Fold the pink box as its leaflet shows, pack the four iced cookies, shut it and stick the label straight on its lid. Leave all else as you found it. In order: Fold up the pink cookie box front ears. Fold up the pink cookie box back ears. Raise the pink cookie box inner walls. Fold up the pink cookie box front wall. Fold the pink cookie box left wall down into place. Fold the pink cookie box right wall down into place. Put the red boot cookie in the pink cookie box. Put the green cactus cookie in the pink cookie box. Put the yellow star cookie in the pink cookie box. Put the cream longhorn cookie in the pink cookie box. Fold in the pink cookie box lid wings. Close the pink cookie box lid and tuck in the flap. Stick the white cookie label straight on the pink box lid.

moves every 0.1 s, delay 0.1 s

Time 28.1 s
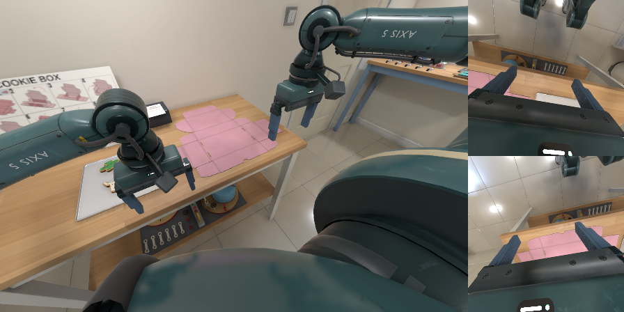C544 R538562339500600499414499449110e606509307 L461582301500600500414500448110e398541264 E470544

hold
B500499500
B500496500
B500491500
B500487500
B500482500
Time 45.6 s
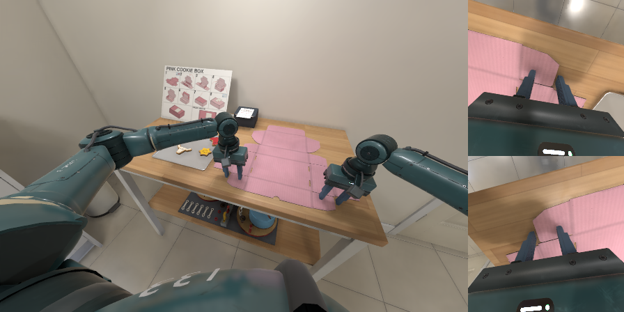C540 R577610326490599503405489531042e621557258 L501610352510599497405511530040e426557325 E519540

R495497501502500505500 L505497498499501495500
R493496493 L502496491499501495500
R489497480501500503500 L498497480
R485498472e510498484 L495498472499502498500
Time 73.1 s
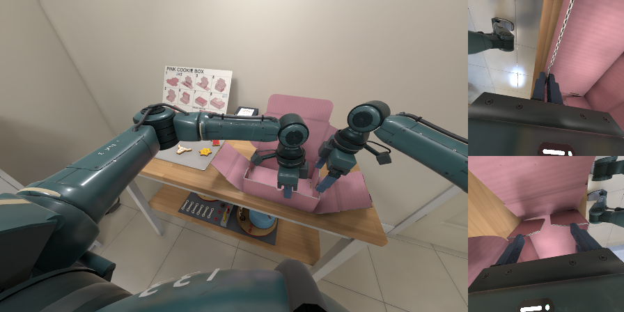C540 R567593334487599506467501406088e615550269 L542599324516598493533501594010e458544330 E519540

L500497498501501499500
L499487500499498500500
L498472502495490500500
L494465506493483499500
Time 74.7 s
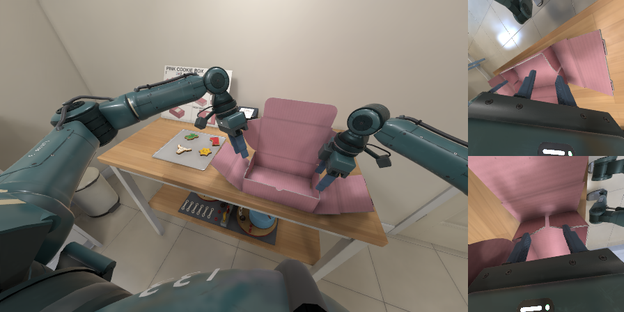C540 R566594333487599505466500406064e615550268 L503577349535591478454537581039e420541325 E519540

L465506523492481499500
L465509522492481499500e477502489
L466511522492482499500
L466512523492482499500
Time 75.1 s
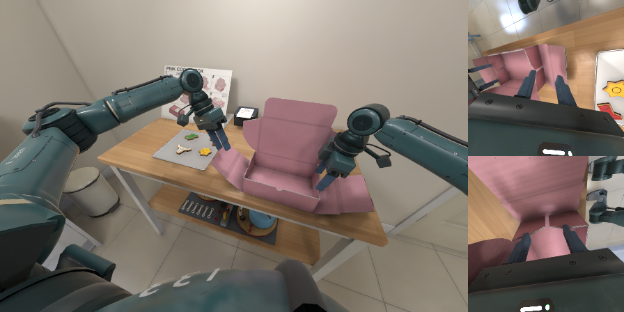C540 R566594333487599505466500406064e615550268 L489580358543588478435546561039e410542320 E519540

L465513523492482499500
L467517521492482499500
L471523520492482499500
L486532513493486500500
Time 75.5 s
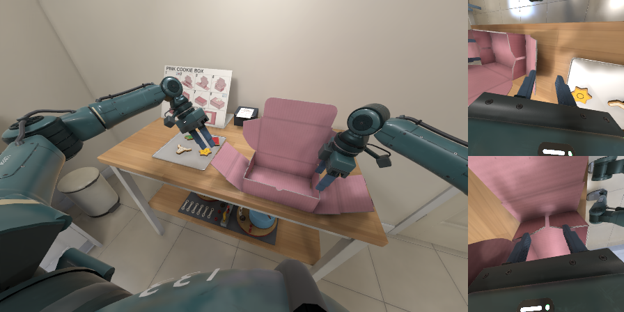C540 R566594333487599505466500406064e615550268 L475587367550584480424553536039e405546316 E519540

L506542502496492500500
L516539495e504511501
L511522496
hold
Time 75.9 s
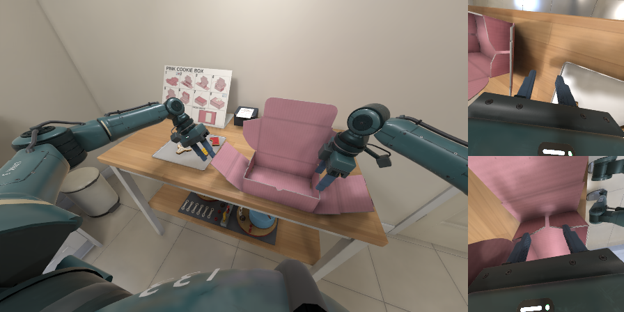C540 R566594333487599505466500406064e615550268 L477600367551584481421555529039e406550317 E519540

hold
hold
L511491496500501500500
L522482492
L530475489
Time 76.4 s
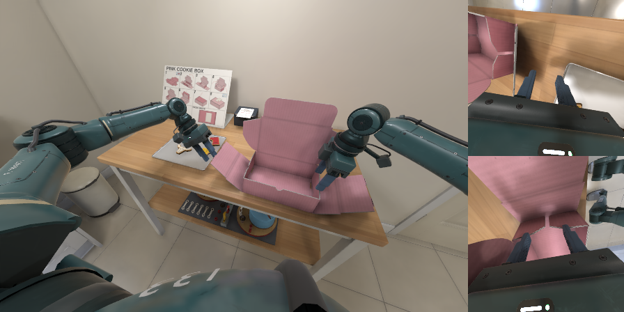C540 R567594333487599505466500406064e615550268 L482597365551584481422555530039e407549318 E519540

L532473488501501501500
L536475486501501502500
L538481485501500504500
L540489485502500506500e524490513
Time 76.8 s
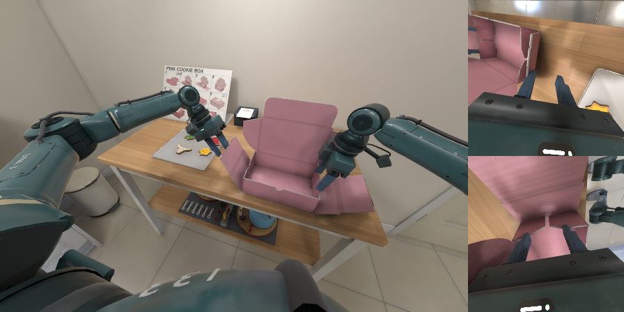C540 R566594333487599505466500406064e615550268 L496587360548586482420552531039e413546321 E519540

L541497485503500508500e529490514
L539505485503500507500e528492512
L535511486502500505500
L526516490501500504500
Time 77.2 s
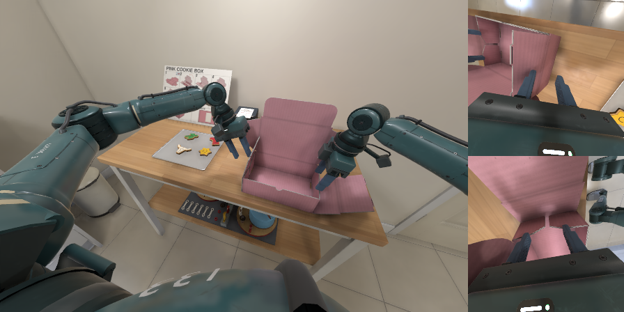C540 R566594333487599505466500406064e615550268 L510587354541590485416543532039e422543326 E519540

L519522493501500505500
L511524496504500510500
L506524498506500515500
L503525499507500519500
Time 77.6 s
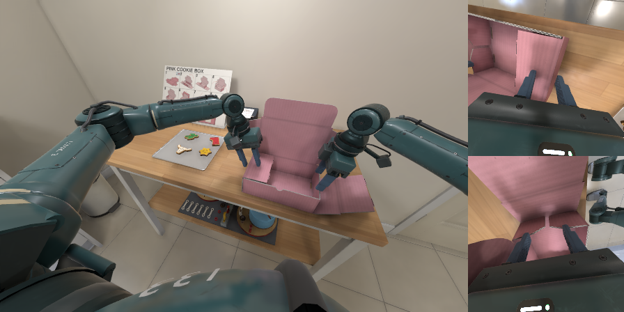C540 R567594333487599505466500406064e615550268 L517595352531595489412532534039e430543328 E519540

L500527500507500519500
L499527501507501518500
L497525502506500515500
L498516502504500510500
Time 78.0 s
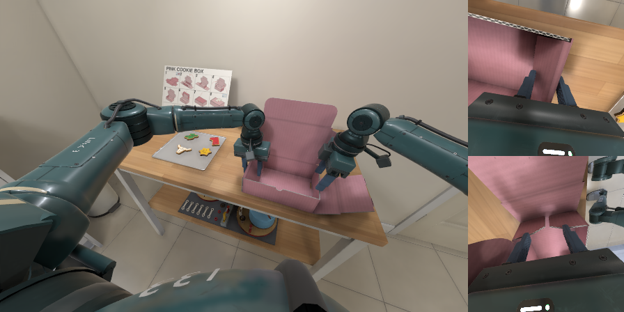C540 R566594333487599505466500406064e615550268 L518604352506600498407506536039e442542330 E519540

hold
L499502501
L499501501
L499501501500500500467
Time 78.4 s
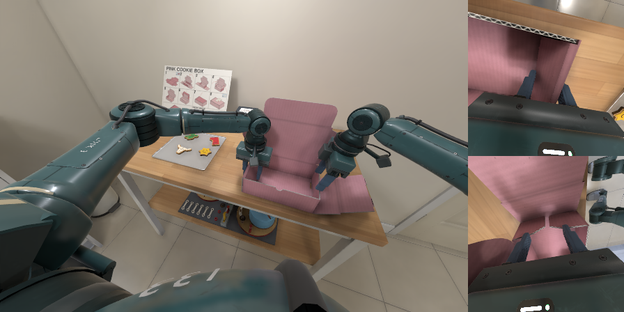C540 R566594333487599505466500406064e615550268 L517607352500600500407500536039e446543330 E519540

L499500501
L498500502
L497499503
R500506500 L497499503
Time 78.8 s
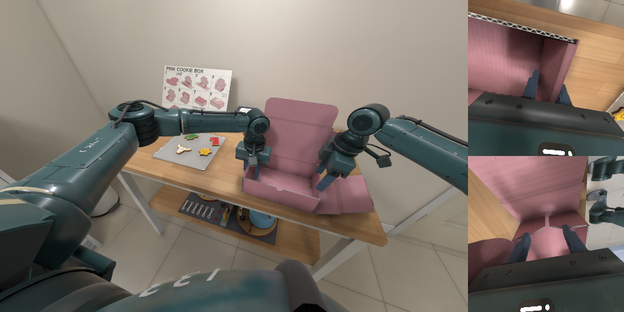C540 R567594333487599505466500406064e615550268 L516607352501600500407501536025e445543331 E519540

L497500503
L499499502
L499498502
L498499502
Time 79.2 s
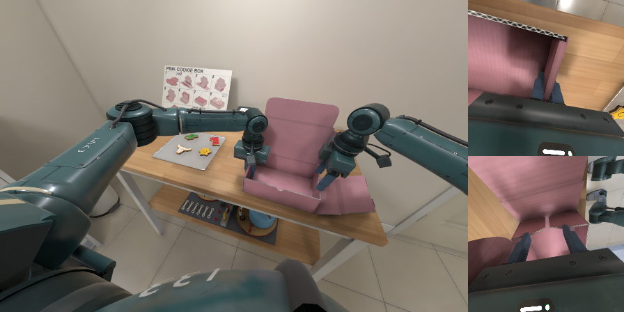C540 R566594333487599505466500406063e615550268 L515606353499600500407499536009e444543330 E519540

L498501502
L498504502
L498506502
L497506502e498499500
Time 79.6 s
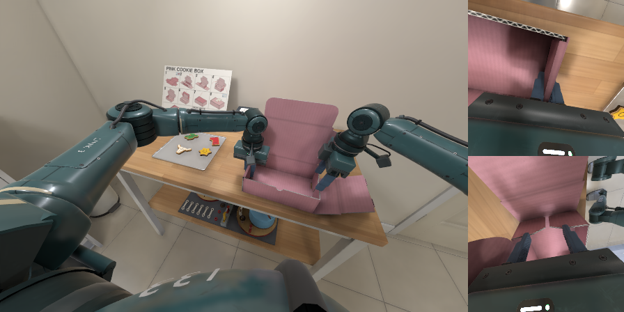C540 R566594333487599505466500406064e615550268 L515607353500600500407500536009e444543330 E519540

L497506502
hold
hold
L499506501500500500515
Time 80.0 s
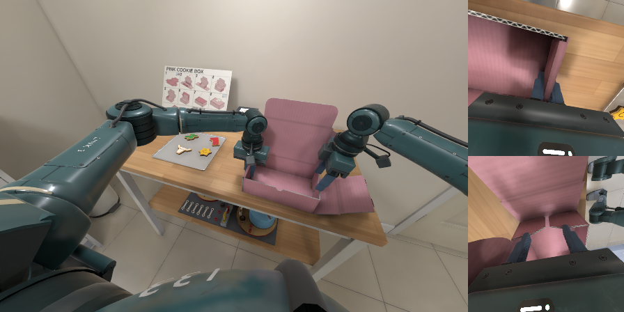C540 R566594333487599505466500406064e615551268 L515607353500600500407500536009e444542331 E519540

L500502500
L502483500500500500500
L501461500501500502500
L500453501502500503500
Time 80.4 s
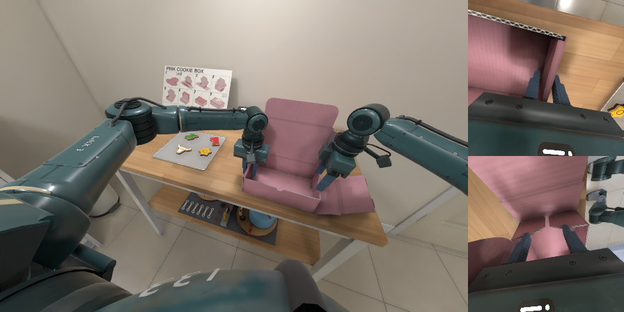C540 R567594333487599505466500406063e615550268 L515601353499600500407499536024e445539330 E519540

L498457501502500505500
L494478503502500507500
L491499505503500509500
L492513504502500507500e506498500
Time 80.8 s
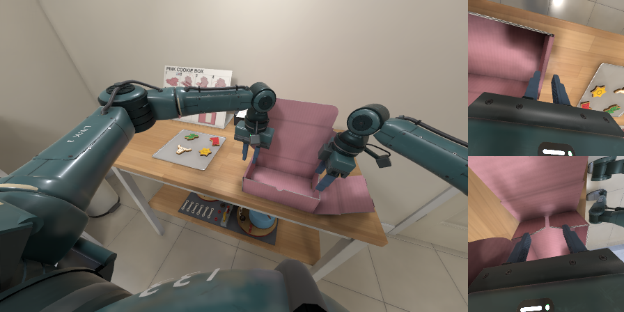C540 R567594333487599505466500406063e615550268 L513590354491600503407491535024e446533330 E519540

L497514501501500503500
L499514501
L498517501
hold
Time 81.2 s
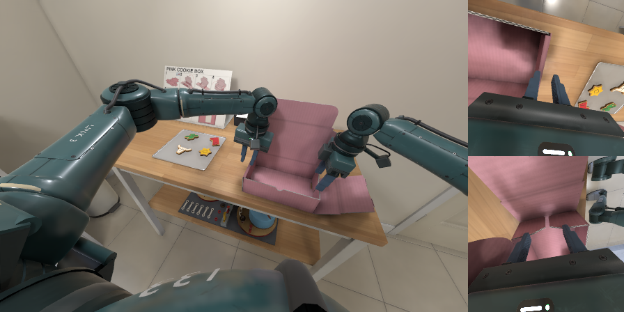C540 R567594333487599505466500406063e615551268 L512592355488599505407487535023e448533331 E519540

L498516501
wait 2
R503488496498504501477 L498511501
R507472492498509502500 L498507501
R512470489498513504500 L498506501
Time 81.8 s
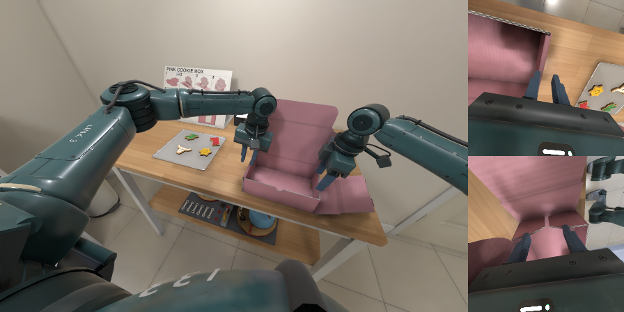C540 R567591332486599504462498407059e616549267 L512592354488599505407487535023e447533330 E519540

R513481487496516506500
R514490486495517507500
R514493487495518506500
R515495487495518506500
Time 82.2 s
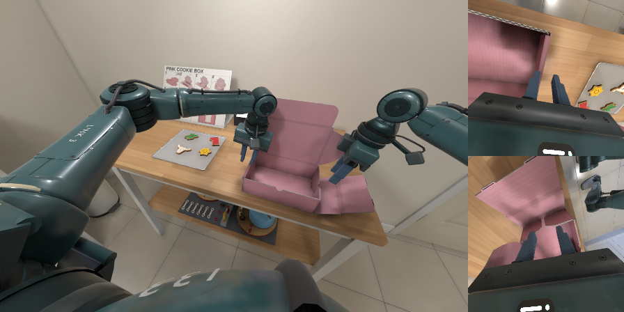C540 R572583327480598503445492417040e620547262 L512592354488599505407487535024e447533330 E519540

R516496489495517507500
R516497490495517507500
R517499491495518506500e510498482
R517501492495517506500
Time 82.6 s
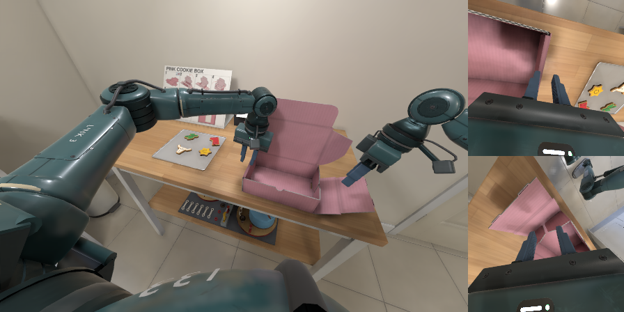C540 R579581321471596503425479437040e626548253 L512592354488599505407487535024e447533330 E519540

R519502494495518506500
R519503495495518507500
R520504496496517506500
R520505497496517506500
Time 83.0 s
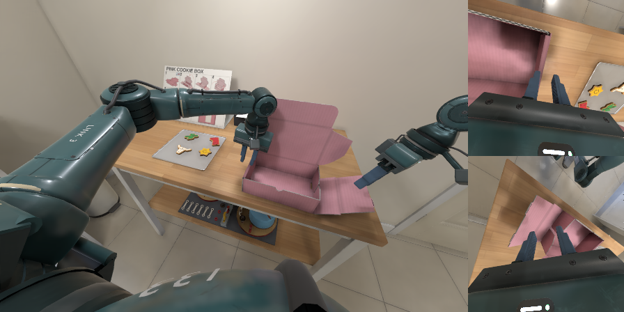C540 R587582319463593504414468460040e629549245 L512592354488599505407487535024e447533330 E519540

R520506498495517506500
R520506497495518507500
R521506497495518507500
R521505497496518506500
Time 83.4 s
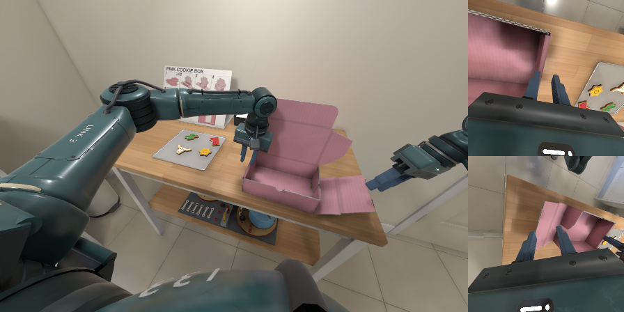C540 R596584317457590508410458485040e631550239 L512592354488599505407487535024e447533330 E519540

R521505498496517506500
R521506498495517506500
R520507498495518506500
R517513499495518506500
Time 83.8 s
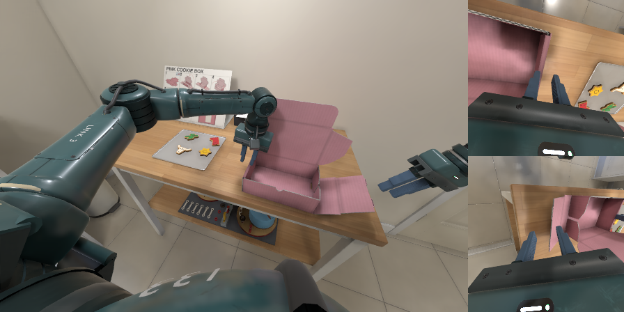C540 R604586316452587514414450510040e632551233 L512592354488599505407487535024e447533330 E519540

R511520501496517506500
R498533505497511504500
R486540508499505502500e498510502
R485529507
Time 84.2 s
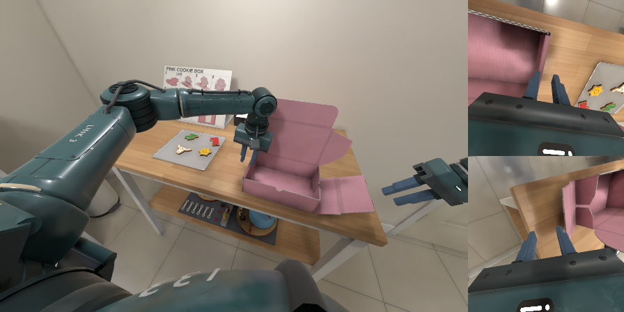C540 R608594317449584519421446529040e633553231 L512592354488599505407487535024e447533330 E519540

R494511503
hold
hold
hold
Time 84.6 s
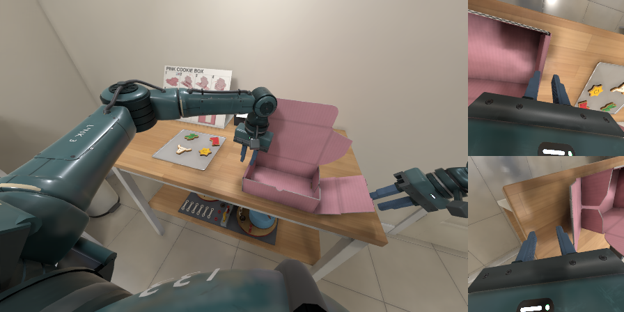C540 R604601318449584520422445530040e632554232 L512592354488599505407487535024e447533330 E519540

hold
R500500501
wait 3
R487493505
R474485510
R467475513
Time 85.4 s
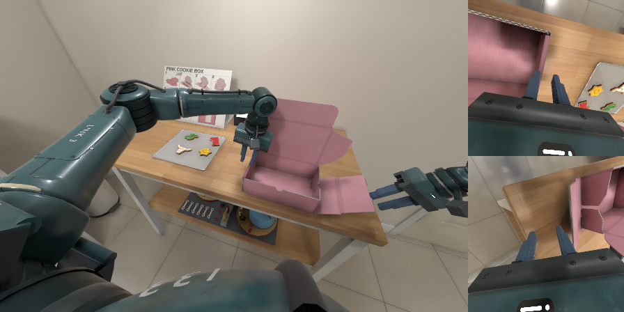C540 R602600319449584520422445530040e632554232 L512592354487599505407487535023e447533330 E519540

R468471513499500499500
R466473514499500498500
R462479516498500497500
R459489517497500495500
